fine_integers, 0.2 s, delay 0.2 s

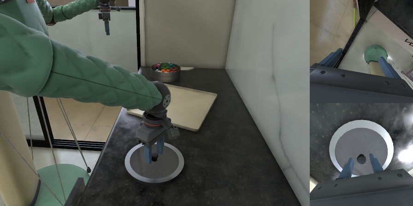R 526 -537 32, -1 0 -100, -80 -60 0, 47. L 456 450 242, 0 0 -100, 0 -100 0, 110. Base. Camera 393 -1066 515, 22 85 -47, 97 -24 0
52569,-53740,3209,28100,-14047,-90,4739,45617,44991,24231,-31416,-6,42,11000,0,0,0

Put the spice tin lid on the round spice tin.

52591,-53832,2490,28104,-14058,-73,4739,45612,44964,24245,-31415,-7,34,11000,0,-2,0
